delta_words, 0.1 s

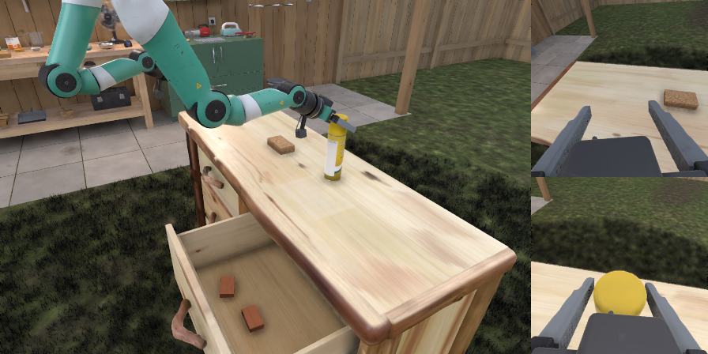R 238 396 992, 71 54 46, 55 0 -84, 70. L -228 338 1233, 62 48 62, 70 0 -71, 80. Base. Camera 1495, 0 51 86, 100 0 0

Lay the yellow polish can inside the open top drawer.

R left 2 up 14 near 1 tipaway 4 tipright 6 L right 0
